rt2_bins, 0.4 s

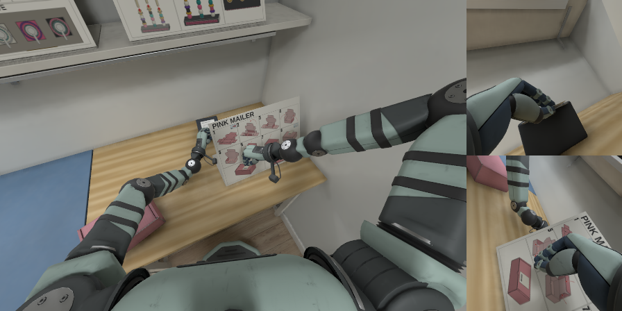R 444 -97 150, 11 15 -98, 57 80 18, 0, tips 12 35 104, 18 43 105, 3 41 105, -10 42 102. L 682 44 82, 75 -50 -43, -54 -10 -83, 0, tips 13 -33 104, 19 -40 105, 3 -48 106, -11 -51 101. Base. Head -6 55. Camera 126 -8 674, 57 -6 -82, -10 -99 0

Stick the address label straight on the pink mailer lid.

0 128 128 128 128 128 128 255 128 128 128 128 128 128 128 128 128 128 128 128 123 142 158 131 114 128 255 128 130 129 128 128 128 128 128 128 128 128 128 128 128 128 128 128
